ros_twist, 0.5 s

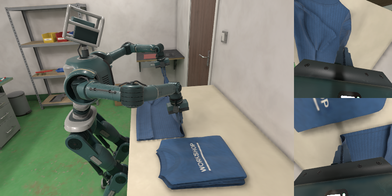R 532 -212 897, 18 0 -98, -98 1 -18, 5. L 520 289 1002, 19 1 -98, 98 -3 19, 3. Base. Camera 325 -1045 1467, 3 90 -44, 100 -6 -6

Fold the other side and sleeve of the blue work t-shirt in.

right_twist: {linear: {x: -0.050, y: -0.003, z: -0.018}, angular: {x: 0.00, y: -0.17, z: -0.01}}
right_gripper: {position: 0.000}
left_twist: {linear: {x: -0.105, y: -0.002, z: -0.042}, angular: {x: -0.01, y: -0.16, z: 0.00}}
left_gripper: {position: 0.000}
cmd_vel: {linear: {x: 0.000, y: 0.000}, angular: {z: 0.000}}
